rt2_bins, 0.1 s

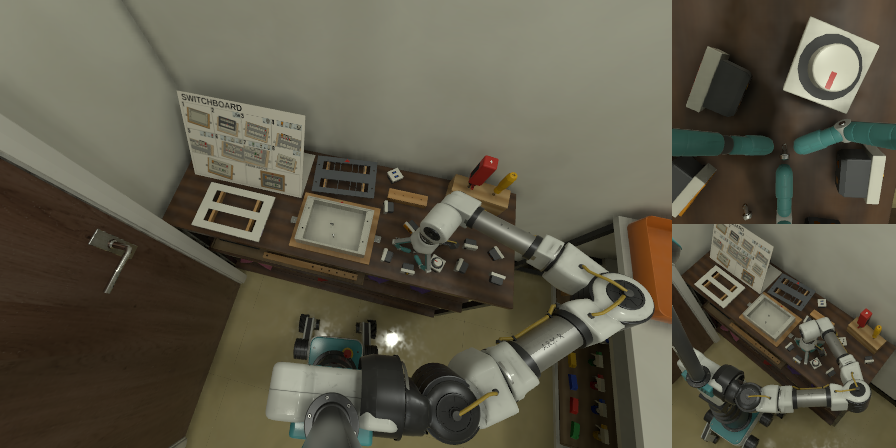R 446 -240 -21, 0 0 -100, -78 62 0, 21, tips 0 -17 167, 14 8 167, -15 9 168. Base. Camera 161 -4 953, 36 4 -93, 9 -100 -1

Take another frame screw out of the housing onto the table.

0 126 129 136 128 128 131 224 128 128 128 128 128 128 128 128 128 128 128 128
